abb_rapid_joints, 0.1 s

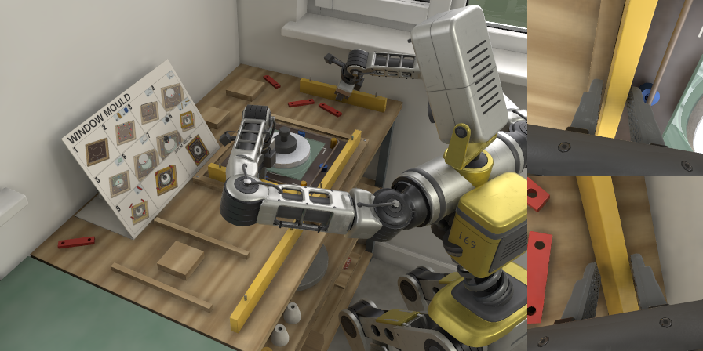R joints 96 21 -99 62 -114 72 11, 675 -182 817, 53 -22 -82, 44 -76 48, 34. L joints 115 62 -110 105 -78 89 71, 426 300 827, 1 0 -100, 50 -86 0, 27. Torso joints 219. Base. Camera -515 863 1773, 65 -40 -64, -54 -84 -2
T_ROB_R: MoveAbsJ [96.4,20.6,-99.0,61.8,-113.8,72.3,11.0], vmax, fine, tool0;
T_ROB_R: g_MoveTo 33.9;
T_ROB_L: MoveAbsJ [115.2,61.7,-109.8,105.2,-78.4,89.3,71.5], vmax, fine, tool0;
T_ROB_L: g_MoveTo 27.3;
Set_torso [219.0];
Set_base [0.0,0.0,0.0];

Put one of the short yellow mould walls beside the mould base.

T_ROB_R: MoveAbsJ [96.4,20.7,-99.0,61.9,-113.8,72.4,11.0], vmax, fine, tool0;
T_ROB_R: g_MoveTo 0.0;
T_ROB_L: MoveAbsJ [115.1,61.8,-109.8,105.0,-78.2,89.2,71.3], vmax, fine, tool0;
T_ROB_L: g_MoveTo 32.2;
